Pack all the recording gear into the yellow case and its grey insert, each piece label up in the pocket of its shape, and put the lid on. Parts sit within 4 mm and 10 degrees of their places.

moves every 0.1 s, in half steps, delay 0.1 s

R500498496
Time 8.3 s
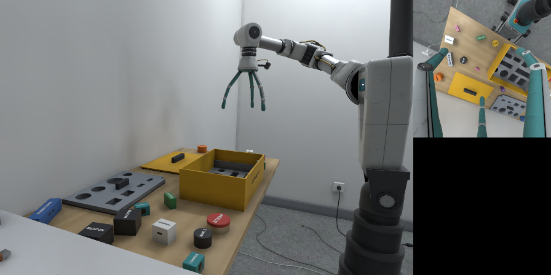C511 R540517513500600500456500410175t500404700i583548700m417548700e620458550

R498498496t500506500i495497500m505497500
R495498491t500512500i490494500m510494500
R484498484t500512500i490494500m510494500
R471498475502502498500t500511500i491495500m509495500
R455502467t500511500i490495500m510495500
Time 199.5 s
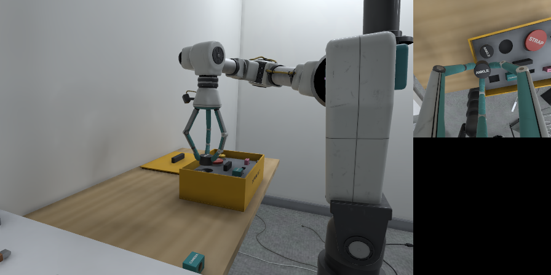C511 R499550434500600499592501540037t500476699i522512699m479512699e556483502

R505500585
R502504559
R500508532
R500510514
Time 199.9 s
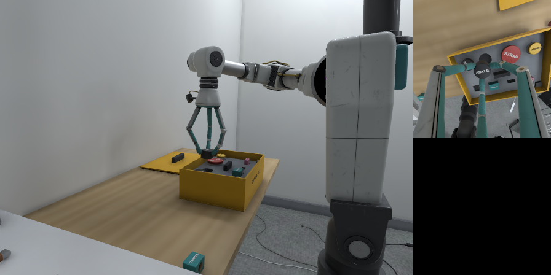C511 R499550451500600499592501538037t500476699i522512699m479512699e569486505

R502510502
R500508498502500500500
R500504496
R500502496
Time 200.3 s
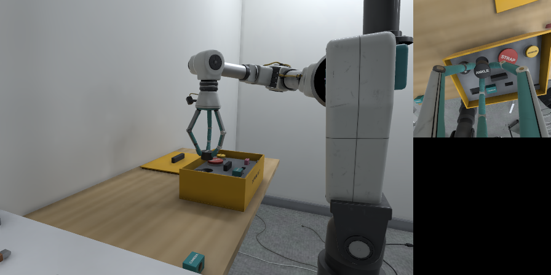C511 R499552453500600500593500538037t500476699i522512699m479512699e571487505

hold
hold
hold
R500508498500500498500
R498522498498500496500
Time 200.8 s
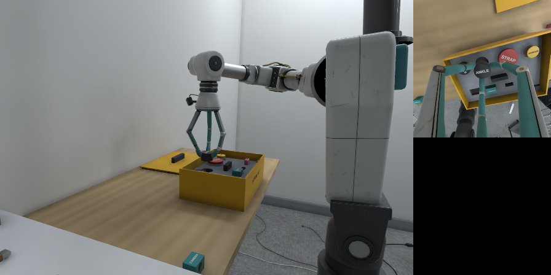C511 R499553453500600500592500538037t500476699i522512699m479512699e571487505

R496540498497500492500
R496550498497500492500e490516499
R498548498499500494500
R500540498
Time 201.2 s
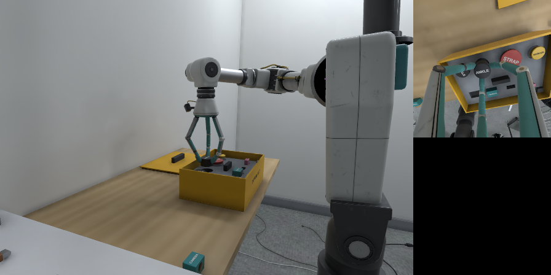C511 R499559453504600499592497538037t500476699i522512699m479512699e569489505

R500524496
R500514496
hold
hold
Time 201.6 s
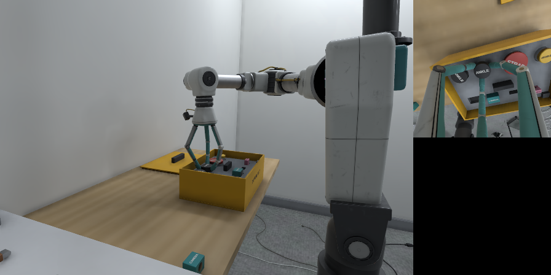C511 R499565453505600498592496538037t500476699i522512699m479512699e568491505

hold
Rt500505499i493496498m508496498
Rt500501500i500500501m500500501
Rt500499500i501500500m499500500
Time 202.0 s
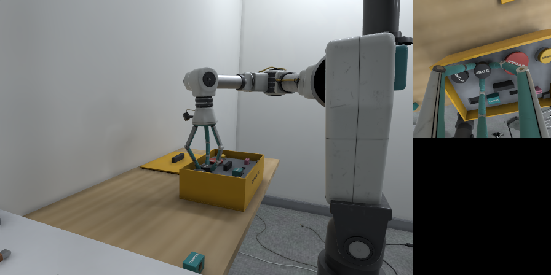C511 R499565453505600498592496538037t500476699i522513699m478512700e568491505

Rt500498500i501500500m499500500
Rt500497500i502501499m499501499
Rt500497500i502501500m498501500
Ri502501500
Rt500498500
R500492498
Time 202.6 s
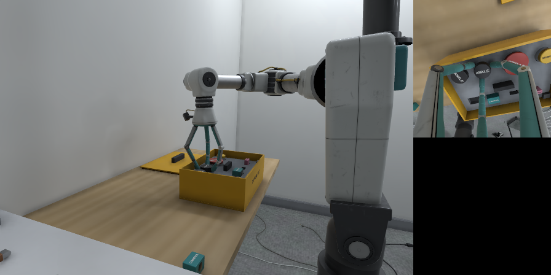C511 R499565453505600498592496538044t500472699i525515699m475514700e568491505

R502484498
R501464490m499501500
R500442478
R497436451500502498500
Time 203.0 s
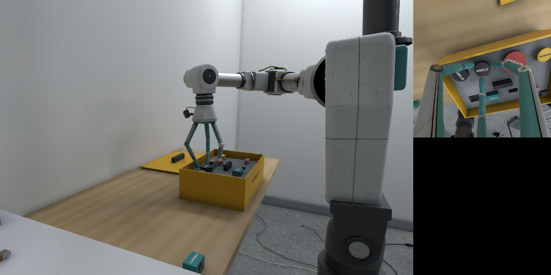C511 R499562453505600498592496538046t500471699i525515699m475514700e568490505

R495450419500504498500
R494470389500508498500t500501500i498498500m504498499e416478475
R493486366502510498500t500505499i492495498m509495497
R492494354502514496500t500501500i498499499m503499499
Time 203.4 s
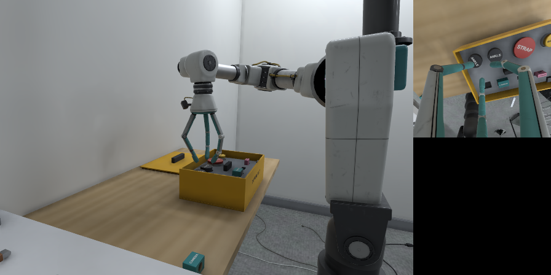C511 R498554439506600499593495535043t500471699i524514699m476514699e558487503

R493498348502516496500i502501501m497502501
R493504348500518496500t500498501
R493510348500520496500e376492420
R492520350502522496500
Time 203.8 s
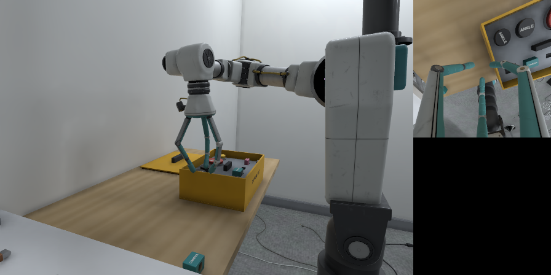C511 R496554413508600500596493526043t500472699i524514700m476514700e535484493

R492528350502522496500
R492532350502520496500
R492534350500518496500
R492534352500516496500
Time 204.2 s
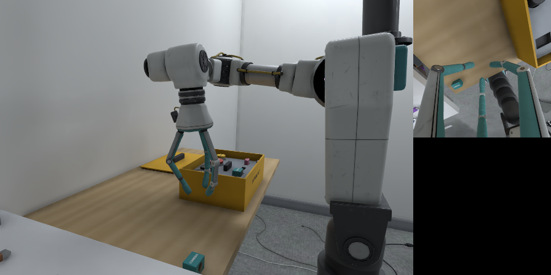C511 R495559387511599501599489513044t500472699i524514700m475514700e513484474

R494532354500512498500
R495528367500508500500
R496524387
R497522415500504502500
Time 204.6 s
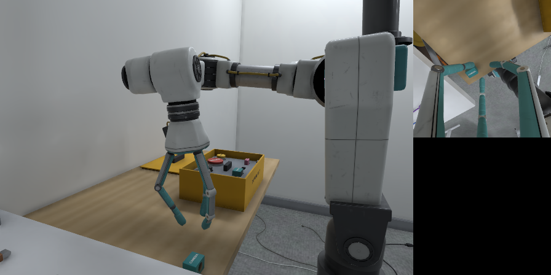C511 R493565362513599501599487506044t500472699i524514700m475514700e497487452

R500518446
R501512470
R501506488
R500504496
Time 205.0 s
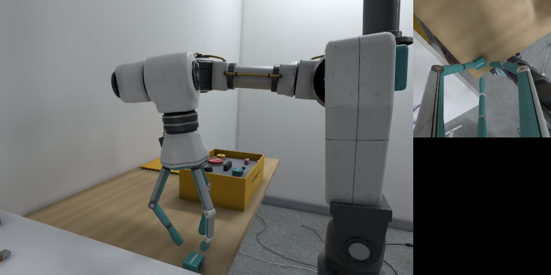C511 R493568353512599501599488505044t500472699i524514700m475514700e493489441

hold
hold
hold
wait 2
R500506498500498500500
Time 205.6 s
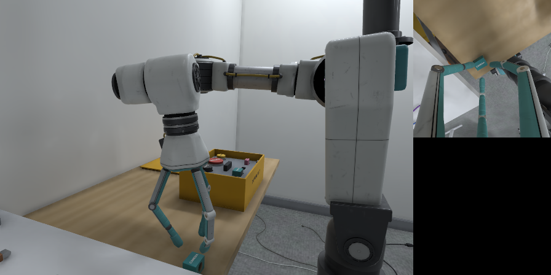C511 R493568353512599500599488505044t500472699i524514700m475514700e493489441

R500518498
R500534498500496498500
R500544498500496498500
R500544498500496500500
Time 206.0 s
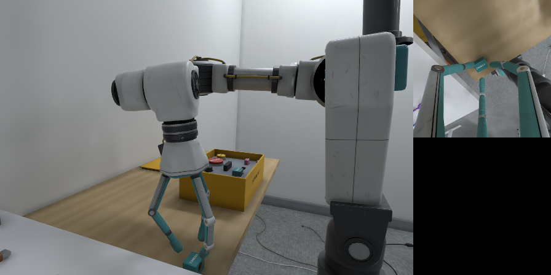C511 R493572353513599501599487506044t500472699i524514700m475514700e493491441

R500536498
R500524498
R500514498t500502500i497498500m503498500
R500506498t500505500i495497500m504497500
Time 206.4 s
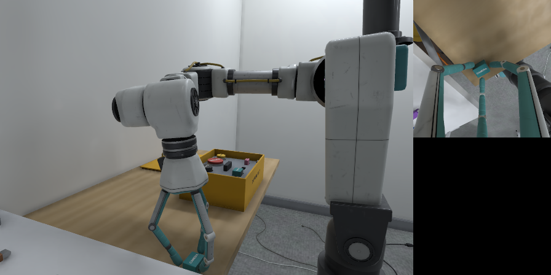C511 R493578353512599501599488508044t500472699i524514700m476514700e492495440

Ri495497500m504497500
Rt500505500i495497500m505497500
Rt500505500i495497500m505498500
Rt500505500i499500500m505497500
Rt500503499i494497498m505497498
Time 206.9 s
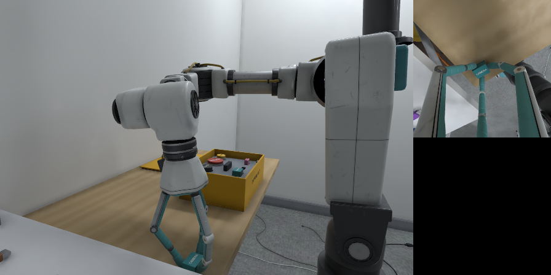C511 R493579353512599501599488508031t500478700i519510700m481511700e492495440

Rt500505498i490495496m508495497
hold
R500492498i492496497
R502480500
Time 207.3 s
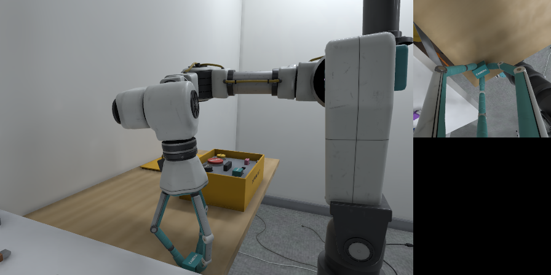C511 R493579353512599501599488508029t500478699i517510699m481511700e492495440

R505450509i493496498
R509418525
R520388557t500506498m509495497
R531376588500498498500i492495498
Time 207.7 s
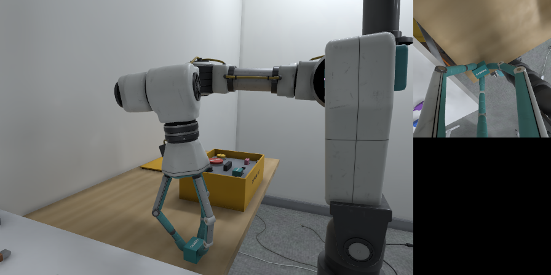C511 R494570356512599500599488508029t500478699i517510699m481511700e493491443

R540388615e564434614
R546412630502496498500e577452623
R547444636e590474631
R549472640502496498500
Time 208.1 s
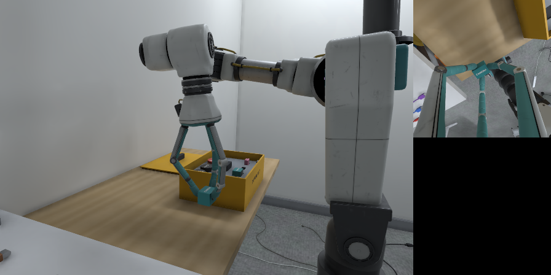C511 R500551376512599500599488509029t500479699i518509700m482511699e503480461

R547490640502496498500
R547496638502496498500
R547498636502496498500
R548498634502496498500
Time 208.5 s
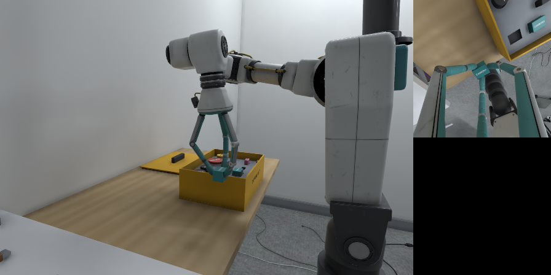C511 R509549402512599501599488511029t500479699i518509700m482511699e522481483

R545498626
R542498613e639514568
R533500588e614510547
R523504561e585508531
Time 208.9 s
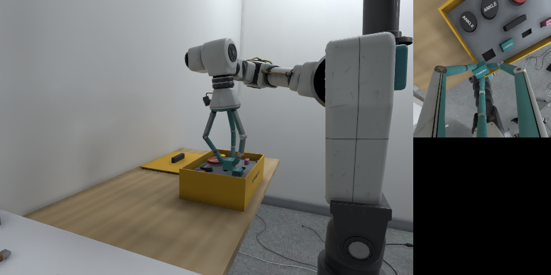C511 R516549424512599501598488513029t500479699i518509700m482511699e547484499

R512508534
R504510515i491496497m508494497
R502510502
R500508498
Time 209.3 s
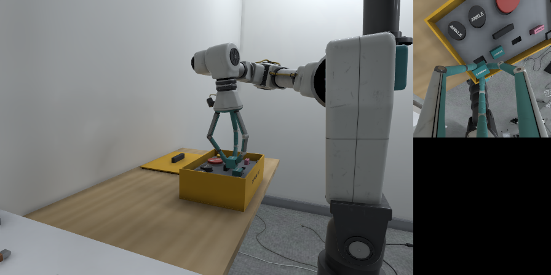C511 R518551431513599501598487513029t500479699i517510699m481510699e558485503

R500506496
hold
hold
hold
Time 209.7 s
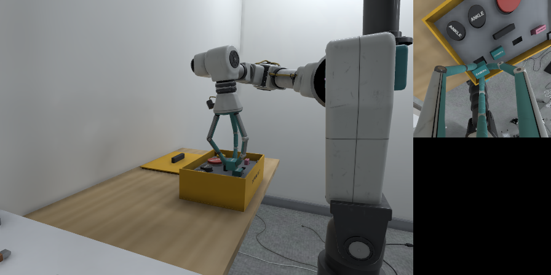C511 R518552431513599502598487513029t500479699i517510699m481510699e558486503

R502510498500498502500
R504522498500494502500
R504540498500494504500
R504550498500494502500
R502550498500496502500i493495498
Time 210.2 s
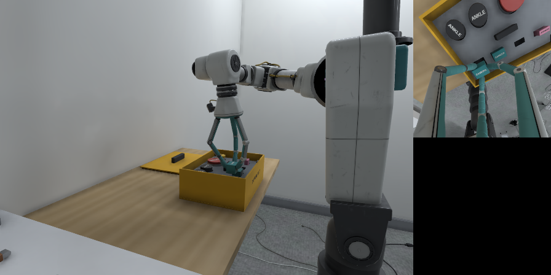C511 R519556431512599502598488515029t500479699i517510699m481510699e558488503

R502542498
R500526496
R500514496
hold
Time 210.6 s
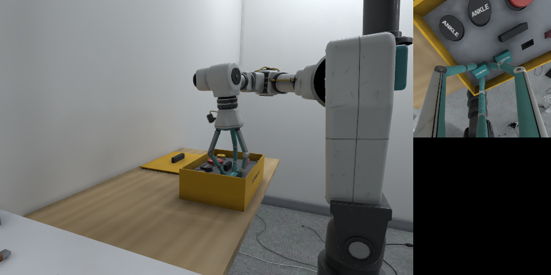C511 R519564431511599502598489517029t500478699i517509699m481510699e559492503

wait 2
Rt500503500i496498499m504497499
Rt500501500i500500501m500500501
Rt500499500i501500500m499500500
Rt500498500i501501500m499501500
Rt500498499i502501499m498501499
Rt500497500i502501500
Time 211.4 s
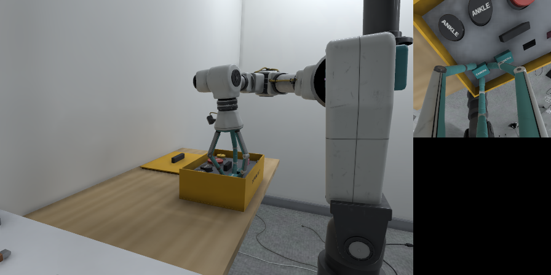C511 R519565431511599502598489517033t500476699i519511700m479512700e559492503

Ri502501500m498501500
Ri503502500
R502494498
R502484498
R501466510
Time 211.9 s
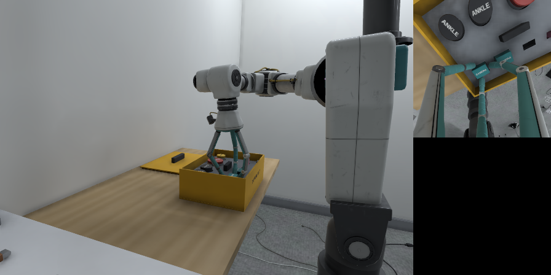C511 R519564431511599502598489517039t500474699i523513700m478512700e559492503

R499444526500502500500
R498440556500504502500
R496452590500508502500e603482517
R495472620500510504500t500504501i495498500m505498500
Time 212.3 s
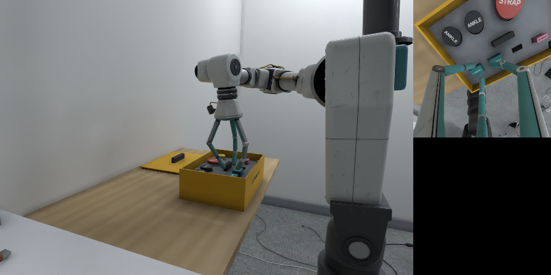C511 R518556437510599501598490515039t500474699i523513700m478512700e564489504

R495488636502514504500
R494496642501518506500t500505500i496497500m504498500
R494498644503520506500t500504499i496497499m505497499
R494498644503522508500t500508497i491494497m509494497
